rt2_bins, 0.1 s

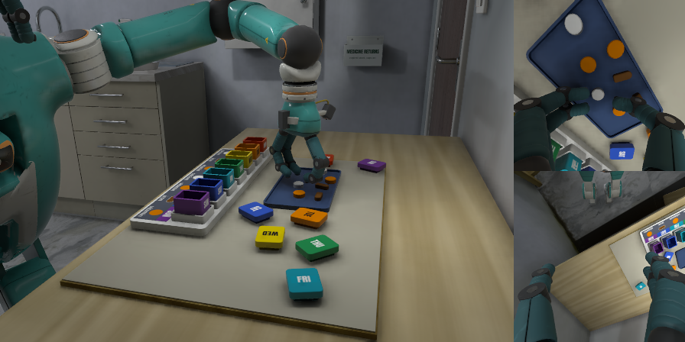R 371 -36 307, 0 0 -100, 0 100 0, 126, tips 0 -75 146, 12 74 147, -12 74 147. L 466 435 30, 0 0 -100, 97 -23 0, 29, tips 0 26 129, 12 -20 130, -12 -20 131. Base. Camera 923 -162 310, -65 69 -33, 73 68 -3

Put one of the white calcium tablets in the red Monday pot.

0 128 128 128 128 128 128 0 128 128 128 128 128 128 128 128 128 128 128 128 128 128 128 208 128 127 128 128 129 128 128 129 127 128 128 128
